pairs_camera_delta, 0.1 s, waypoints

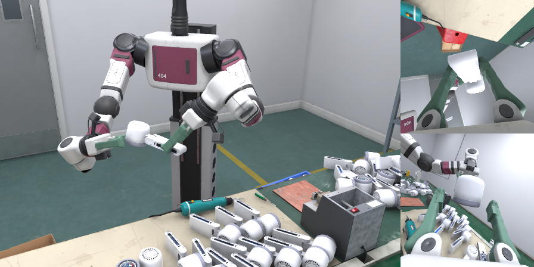R -199 14 1003, 91 -16 -39, -35 19 -91, 88. L -74 28 956, -63 67 39, -35 19 -92, 45. Camera 710, 1 -92 -40

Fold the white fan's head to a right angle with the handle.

R: position x=+9 y=-2 z=-3 rotation rx=-0.3 ry=-0.5 rz=+0.9 | L: position x=+0 y=+0 z=+0 rotation rx=-0.1 ry=-0.5 rz=+0.1 grip=-9
